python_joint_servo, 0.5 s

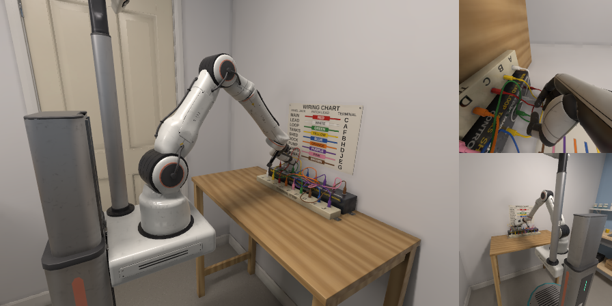R joints -10 28 105 -55 -32 -10, 788 204 134, 80 -7 -59, 10 99 1, 3, tips 24 50 154, 25 86 156, 9 62 104, -14 57 93, -31 55 84. Torso joints 556. Base. Camera -81 -642 472, 48 84 -24, 87 -50 1
arm.servo_j([-0.167, 0.494, 1.836, -0.968, -0.558, -0.182])
arm.gripper.move(0.003)
arm.move_thumb(0.024, 0.050, 0.154)
arm.move_index(0.025, 0.086, 0.156)
arm.move_middle(0.009, 0.062, 0.104)
arm.move_ring(-0.014, 0.057, 0.093)
arm.move_little(-0.031, 0.055, 0.084)
torso.move(0.556)
base.move(0.000, 0.000, 0.000)

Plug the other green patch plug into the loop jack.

arm.servo_j([-0.172, 0.416, 1.876, -1.114, -0.523, -0.031])
arm.gripper.move(0.004)
arm.move_thumb(0.024, 0.048, 0.154)
arm.move_index(0.025, 0.086, 0.157)
arm.move_middle(0.008, 0.062, 0.106)
arm.move_ring(-0.014, 0.057, 0.094)
arm.move_little(-0.030, 0.055, 0.085)
